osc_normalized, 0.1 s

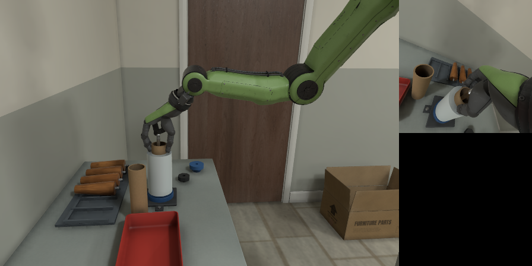R 624 -306 967, 0 0 -100, 92 -39 0, 36, tips 15 19 124, 24 70 125, 6 70 125, -10 43 56. Camera 599 451 1251, -12 -95 -30, -99 12 1

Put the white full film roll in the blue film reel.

[0.000, 0.000, 0.000, 0.000, 0.000, 0.000, 0.57, -0.006, -0.100, 0.044, 0.001, 0.050, 0.018, 0.002, 0.050, 0.024, 0.000, 0.000, 0.000]
